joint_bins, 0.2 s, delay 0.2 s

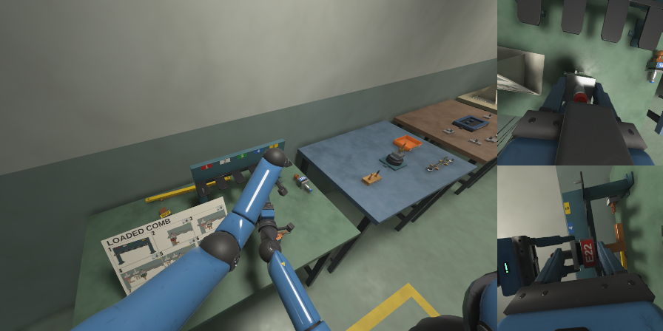R joints -19 -5 100 -78 -24 -13, 614 -131 232, 100 -9 0, 0 0 -100, 63. L joints -36 50 58 -16 -97 52, 648 -119 255, 30 12 -95, 34 -94 -1, 54. Torso joints 801. Base. Head -6 42. Camera 116 -10 874, 73 -8 -67, -11 -99 0

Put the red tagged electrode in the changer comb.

127 127 129 127 127 129 170 128 128 128 128 128 128 119 128 128 128 128 128 128
